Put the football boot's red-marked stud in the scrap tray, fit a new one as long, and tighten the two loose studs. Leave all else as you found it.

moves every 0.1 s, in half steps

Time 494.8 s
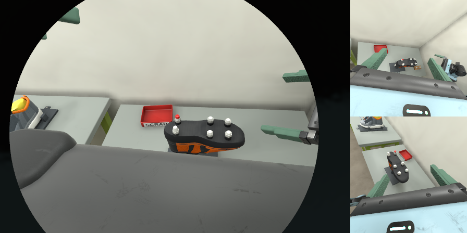C545 R544574327440549563549460577110e582618263 L452530334558548565581465453110e374562278

hold
B500501499
B499504497
B498508493
B498513489
B497517486
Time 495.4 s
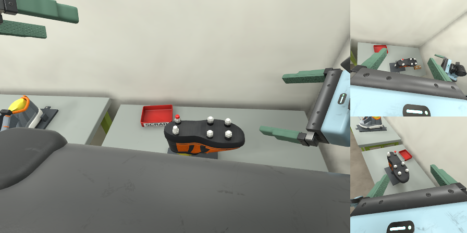C545 R543574326441549565551460576110e580618262 L451530335560548564580466451110e372562280

B497521484
B496524481
B496527478
B495530475
B495533473
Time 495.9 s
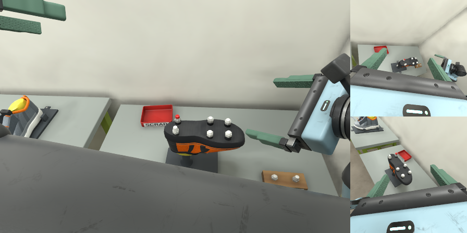C545 R537574324446549569556460572110e569618257 L445530340564548560576466445110e363562291

B494535471
B494536470
B494537470
B495538469
B495538469
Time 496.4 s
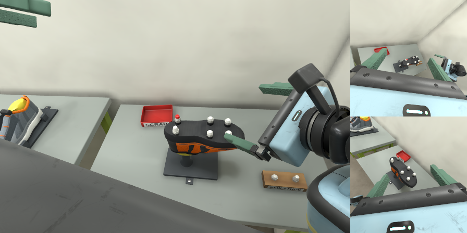C545 R527574321455549574564460565110e551618251 L438530347571548552570466437110e351562308

B494538469
B494537469
B494536470
B495534472
B495532474
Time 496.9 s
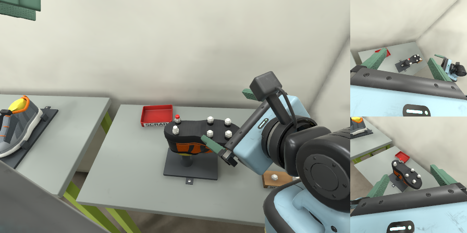C545 R518574320463549579571460558110e534618247 L432530356576548543562465430110e341562327

B495530476
B496527478
B496523481
B497519484
B497516487
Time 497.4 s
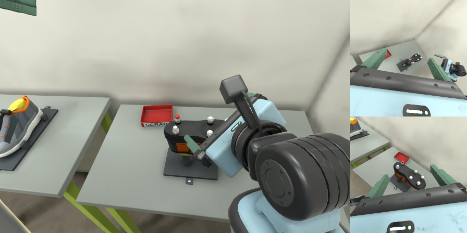C545 R511574320470549582575460552110e521618245 L429530362579548537556465425110e335562341

B498512490
B499508494
hold
hold
hold
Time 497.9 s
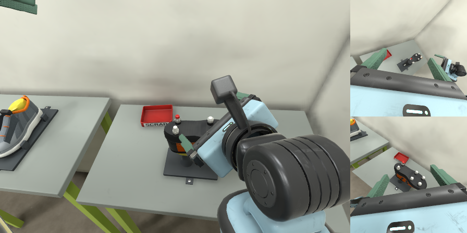C545 R509574320471549582577460550110e518618245 L428530364580548536555465424110e334562344

hold
hold
hold
hold
hold
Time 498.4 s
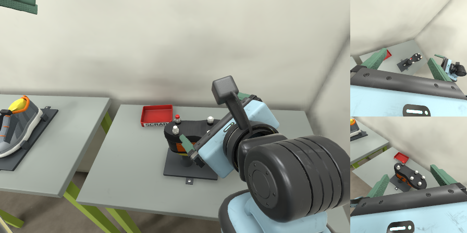C545 R509574320471549582577460550110e518618245 L428530364580548536555465424110e334562344

L510510498514508510496
L522522498528518520490
L534534496540528530500
L542542495549534536493e508472513
L546546494554542542500e536492532
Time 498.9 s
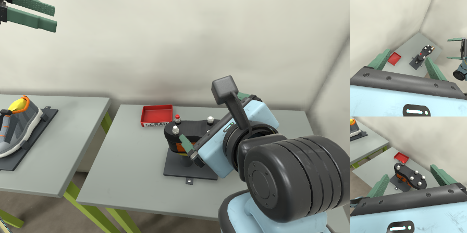C545 R509574320471549582577460550110e518618245 L436538363575556535539506408093e334556345

L550550494556548545492
L554556493557552549500
L554556493557556549493
L553554491553558548500
L551554491549560549492
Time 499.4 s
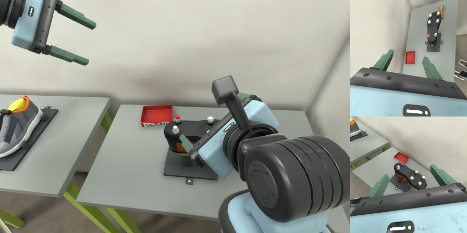C545 R509574320471549582577460550110e518618245 L450553360564570532477557421071e353560357

L551554491547564549500
L553554491543566550493
L554554493539568548500
L551556491533570549493
L549556490527572550500
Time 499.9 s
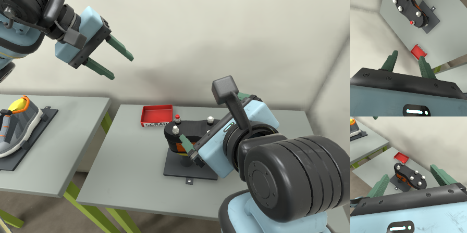C545 R509574320471549582577460550110e518618245 L464568358546585524417551479056e374561364

L551554489523574549493e571472514
L551554489516576548500e571468510
L549554490512576545493e574474506
L551556489505580542500e577482501
L551554489502580538494e575472497
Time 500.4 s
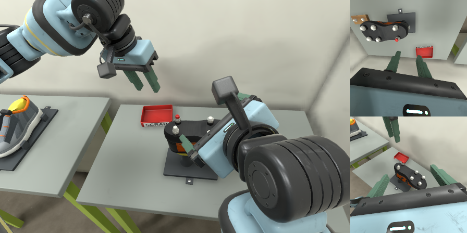C545 R509574320471549582577460550110e518618245 L478584355520597511414512550036e395555366

L547548490499576533500e570476494
L543542491496570527496
L537540492495560519500
L534532494494550513500
L526526496496540511500
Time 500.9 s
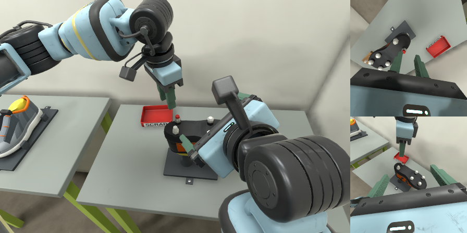C545 R509574320471549582577460550110e518618246 L489594352503600501454500589032e411553363

L518520497497530509500
L510510498499516504500
L504504499498504500497
L500500500500500498497
hold
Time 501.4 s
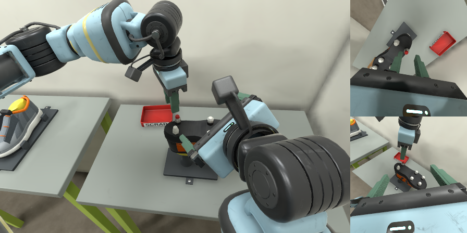C545 R509574320471549582577460550110e518618246 L491596352500600500463500593032e415553362

L500500500500500500497
L500500500
hold
hold
L508512499500500500496
L516524497500500500495
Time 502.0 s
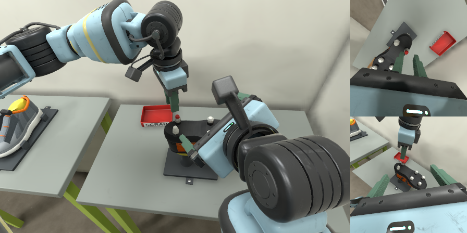C545 R509574320471549582577460550110e518618246 L491597352500600500463500593025e416554362

L514536498
L508538499
L502538500
L500532500
L500526502
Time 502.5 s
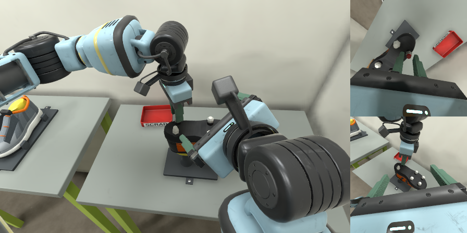C545 R509574320471549582577460550110e518618246 L493607351500600500463500593024e417558361

L500518502
L500510500
L500504500502498500483
hold
L500500500500500500500
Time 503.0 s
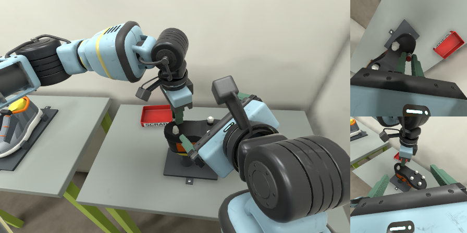C545 R509574320471549582577460550110e518618246 L493610351500600501463499593015e417559361

hold
L500498500500492500500
L500498500500454500500
L500498500500412500500
L500498500500390500500
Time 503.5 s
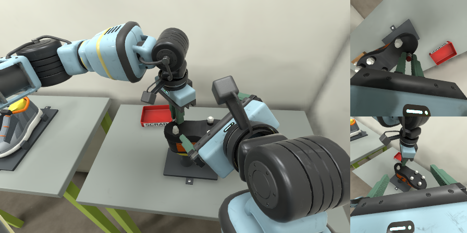C545 R509574320471549582577460550110e518618246 L493610351500600500434500575015e417560360

L500498500502388498500
L500498500502388498500
L500498500500388500500
L500498500500388500500
L500498500502386500500e501518496
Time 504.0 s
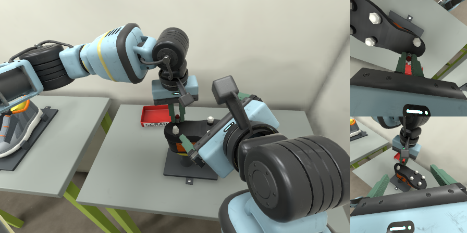C545 R509574320471549582577460550110e518618246 L493610351499600499402499480015e417563360

L500498500502386500500
L500498500502388500500
L500498500502388500500
L500498500502388500500
L500498500502388500500
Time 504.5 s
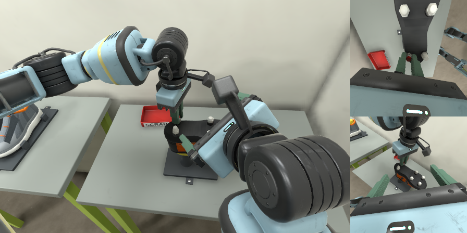C545 R509574320471549582577460550110e518618246 L493610351500600499469499405015e418568359

L500498500502388500500e505522491
L500498500502388500500
L500498500502388500500
L500498500502386502500
L500498500500388502500
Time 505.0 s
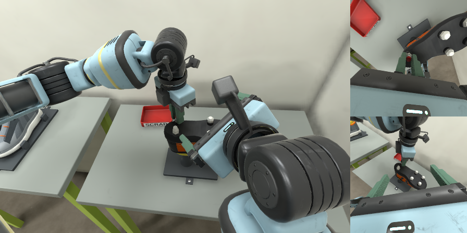C545 R509574320471549582577460550110e518618246 L493610352500600500567500426015e419573356

L500498500500388500500
L500498500502388500500e508526485
L500498500502388500500
L500498500500388500500
L500498500500388500500
